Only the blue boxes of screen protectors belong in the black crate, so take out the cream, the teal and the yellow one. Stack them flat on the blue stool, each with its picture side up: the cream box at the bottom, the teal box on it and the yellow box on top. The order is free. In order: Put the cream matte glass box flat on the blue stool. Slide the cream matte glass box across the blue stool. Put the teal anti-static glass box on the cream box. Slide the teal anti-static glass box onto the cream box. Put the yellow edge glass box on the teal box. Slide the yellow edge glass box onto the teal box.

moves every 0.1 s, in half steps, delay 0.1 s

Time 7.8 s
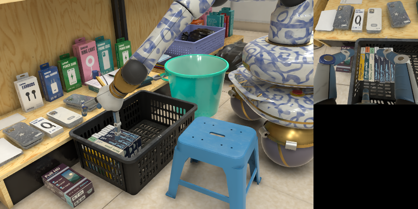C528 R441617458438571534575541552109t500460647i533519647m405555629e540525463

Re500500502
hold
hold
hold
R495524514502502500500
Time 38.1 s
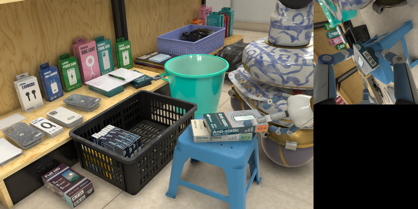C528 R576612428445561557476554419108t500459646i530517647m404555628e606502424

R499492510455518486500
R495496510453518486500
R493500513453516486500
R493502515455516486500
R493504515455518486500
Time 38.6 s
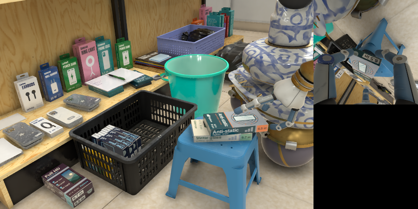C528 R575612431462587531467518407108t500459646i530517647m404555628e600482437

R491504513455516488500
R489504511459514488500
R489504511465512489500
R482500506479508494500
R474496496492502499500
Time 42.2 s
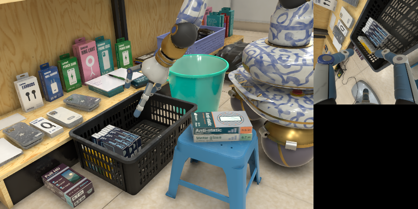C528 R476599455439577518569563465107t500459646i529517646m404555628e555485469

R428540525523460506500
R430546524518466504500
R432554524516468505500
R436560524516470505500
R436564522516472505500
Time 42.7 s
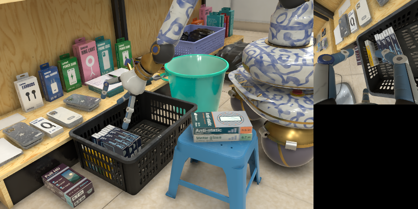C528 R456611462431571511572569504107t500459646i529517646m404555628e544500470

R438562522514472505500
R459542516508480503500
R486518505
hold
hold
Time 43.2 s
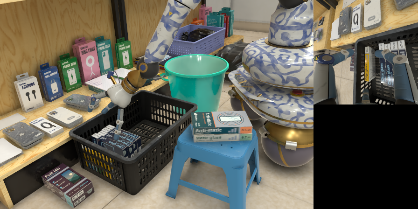C528 R443623467427568505567570525107t500459646i529517646m404555628e536516476

hold
hold
R481522492
R465544485
R460554483
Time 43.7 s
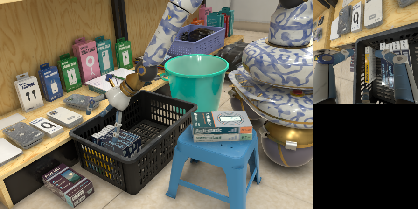C528 R440626465427568505567570525107t500459646i529517646m404555628e536519475

R464550483
R479544486
R493534493
R498526498
R500518500
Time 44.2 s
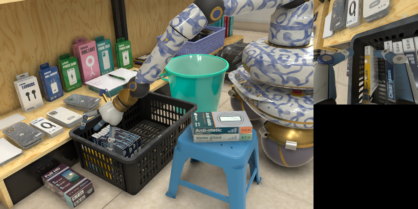C528 R434638463427568505567570525107t500459646i529517646m404555628e537538469

R507514509502500500500
R514512519
R518512522
R520516526
R522520524504498502500
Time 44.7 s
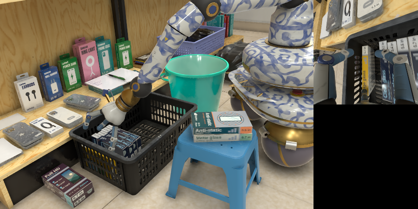C528 R436640466428569504568570523108t500459646i529517646m401551628e535536473

R520522520
R516526517
R511526511
R510524505
R508520499
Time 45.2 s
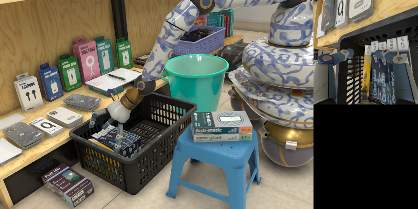C528 R440642471429570501569569523109t500459646i529517646m401552627e532534482

R508518495
R509518493
R511516491
R511516489
R513516489
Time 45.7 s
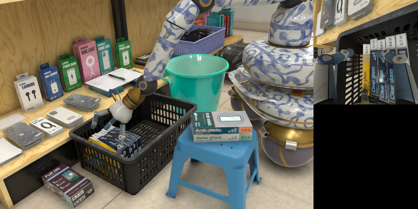C528 R442642470429571501569568524108t500459646i529517646m402554627e532532482

R515516491
R515514489
R515514489
R515514487
R515514487
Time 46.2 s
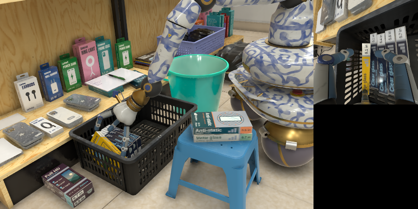C528 R446642467429571501569568524108t500459646i529517646m402554627e533531481

R513514487
R513514487
R513514487
R511514487
R511514487
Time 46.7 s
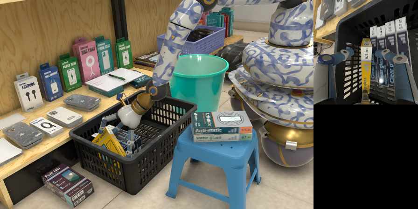C528 R450644463429570502568569525109t500459646i529517646m401555626e534530478

R509514489
R505510493
hold
hold
hold
Rt500519500i491495502
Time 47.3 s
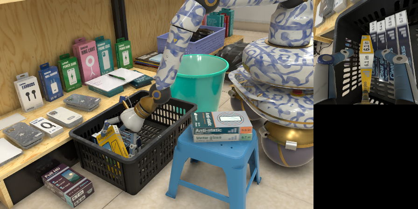C528 R452645461428570503568569525109t500459646i529517646m401556626e534531475

hold
Rt500516500i490494501
Ri487493499
Rt500502500i486492497
Rt500502500i486492496
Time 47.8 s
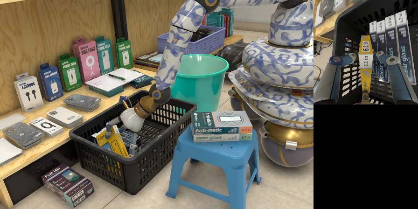C528 R452645461428570503568569525088t500478647i518510648m401556626e534531475

Rt500505498i484490493
Rt500507498i486491494
Rt500510497
Rt500511496
Rt500512495
hold
R498502500
R503484506
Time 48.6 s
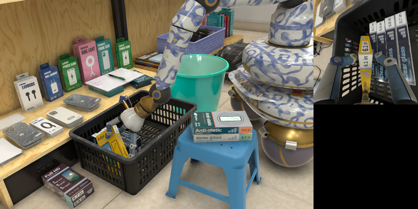C528 R452645462428570503568569525086t500479647i515511649m401556626e534531475

R507460511
R510430517t500499501
R516410521500502502500t500497501
R520400518498504502500t500496501
R519398512496506502500t500501499
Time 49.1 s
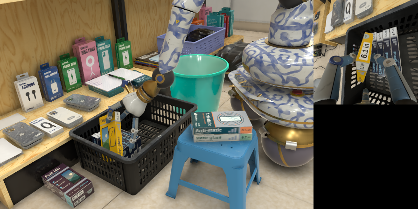C528 R455629466427568504567570525083t500475648i509510647m404555628e536517477

R520396504490512505500t500507497
R524398494485518509500t500513495
R527400486483520512500
R532404481483520510500
R548422476485522511500
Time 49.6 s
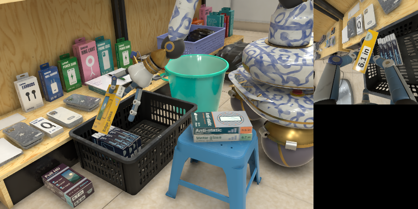C528 R462601465423563506564577507082t500476647i506511647m404555628e544493480

R563438468485522513500t500506499
R579454461485522513500t500508499
R588464456485524513500t500511498
R592470456487524513500t500514496
R594474455487522515500t500516493
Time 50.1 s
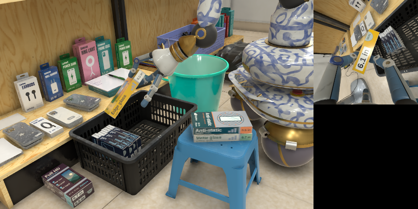C528 R482587455418555514553583483082t500477648i507512647m404555628e556480475

R594478455489522515500t500516491
R596482455491522515500
R599488457491522515500
R601494459493522515500
R601494459493522517500
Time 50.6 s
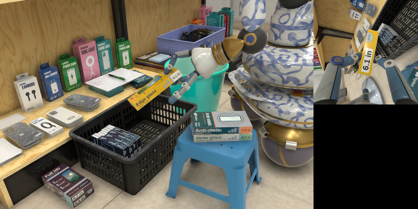C528 R509582444415546526536586465082t500482645i508516648m404555628e566478462

R599494459493522517500
R599496459493524515500
R599500459493524517500
R597512463496524518500
R595526467496526520500
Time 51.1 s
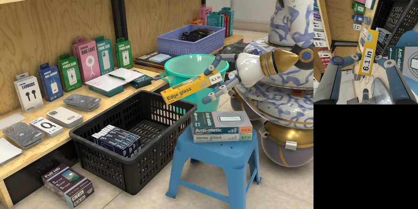C528 R536581434416536541515587453082t500482645i509516648m404555628e576485445

R592540472498530520500
R592548476500532522500e559588424
R592552476500530524500e584586428
R584548478498528522500e583582442
R551530487497518512500e551550469
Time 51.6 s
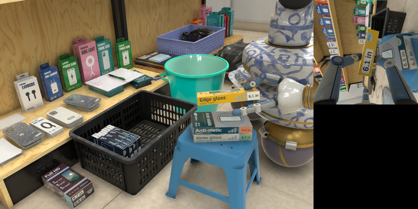C528 R562592427425521563484586452082t500482645i509516648m404555628e591506425

R518510496
R502500500500500500500
hold
R500500500500498500500
R502504502500486500500
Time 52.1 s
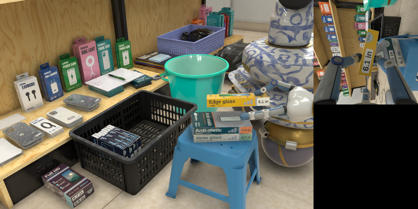C528 R567595426427519566478585452082t500482645i509516648m404555628e598512422

R504508502500476500500
R506514501500474502500
R506520501500476502500
R502530502500486500500
R500540500
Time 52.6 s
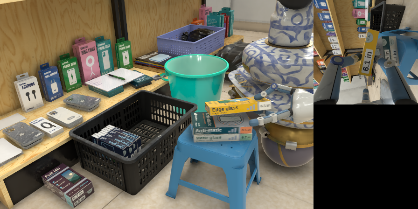C528 R567599426416519550488585448082t500482645i509516648m404555628e602512421

R500538500
R500530500
R500524500
R500518500
R500510500
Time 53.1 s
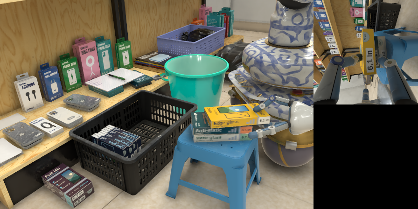C528 R567608426416519550488585449082t500484644i513516650m404555628e603521419

hold
Rt500491505
Rt500486507
Rt500483503i505502500
Rt500487496i511511501
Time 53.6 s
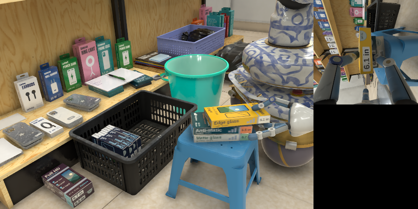C528 R567609426415519550488585448085t500472650i510508648m404555628e603522419

Rt500490494i510515502
Ri511515500
Rt500497500i510504499
Rt500499502i508497498
Rt500499502i505493498
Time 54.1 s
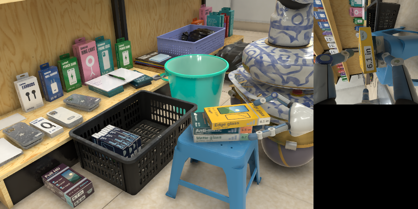C528 R567609426415519550488585448108t500460645i526524649m404555628e603522419

Ri502494498
Rt500499501
hold
hold
R524500502i501500500
R546498502
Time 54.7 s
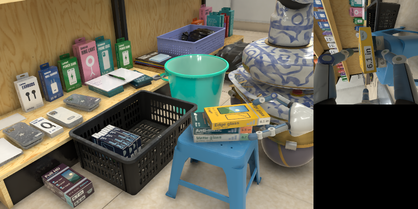C528 R567609426415519550488585448107t500459647i529517647m404555628e603522419

R540496502488506495500
R524492502473514488500
R512486505464520483500
R507484505458522482500e456424528
R505482506456522482500e453420536
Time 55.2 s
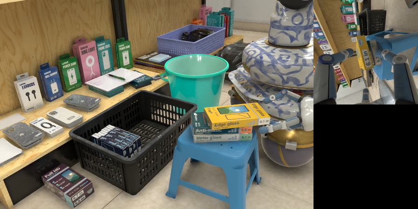C528 R576608427422534552490575435108t500459647i529517647m404555628e603513421

R501482508456522482500
R499486508454524480500
R497490508454524480500
R495492509456522480500
R495496510456522480500
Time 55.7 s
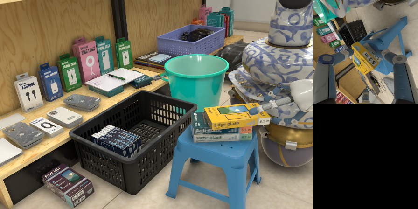C528 R577605429442568544484543411108t500459647i529517647m404555628e592491433

R493500511456522480500
R493502511454522480500
R491502513454522480500
R489504513456522482500
R487506511458522482500
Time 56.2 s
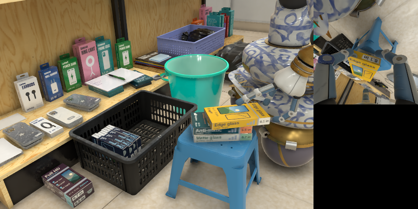C528 R576606431463591519470507405108t500459647i529517647m404555628e585475450

R485504509464518483500e490476541
R478502504479510490500
R472500499
R465500495498500500500
R463500495i499500500
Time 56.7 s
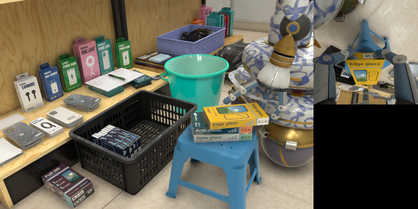C528 R571607432475597499457488410108t500459647i530517647m404555628e583469459

R461500495i498500500
R463500495500500500500t500502499
R478498498t500505497i498501500
hold
Rt500502499i500501500
